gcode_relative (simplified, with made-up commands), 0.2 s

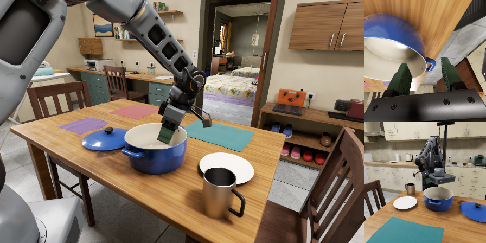R 342 -327 936, 12 33 -94, -93 36 1, 58. Camera -204 -248 1191, 91 -21 -36, -22 -98 2

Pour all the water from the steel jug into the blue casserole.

G91 G1 X-39.0 Y-26.0 Z-0.3 A2.1 B-1.0 C-7.4 S57.6
